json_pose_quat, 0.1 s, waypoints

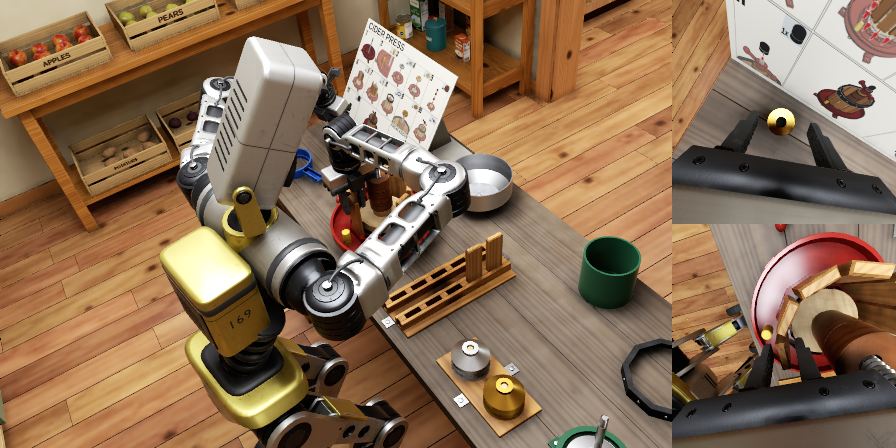R 329 110 139, 0 1 -100, 99 -17 0, 30. L 573 484 50, 34 6 -94, 18 -98 0, 68. Base. Camera -253 -817 1139, 36 63 -69, 78 -61 -16
{"right": {"position": [0.329, 0.110, 0.139], "rotation": [0.003, -0.763, -0.646, -0.002], "gripper": 0.030}, "left": {"position": [0.573, 0.484, 0.050], "rotation": [0.015, -0.981, -0.089, -0.172], "gripper": 0.068}, "base": [0.000, 0.000, 0.000]}

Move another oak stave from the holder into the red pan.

{"right": {"position": [0.329, 0.110, 0.159], "rotation": [0.000, -0.767, -0.642, -0.001]}, "left": {"position": [0.573, 0.484, 0.051], "rotation": [0.013, -0.981, -0.091, -0.169]}}
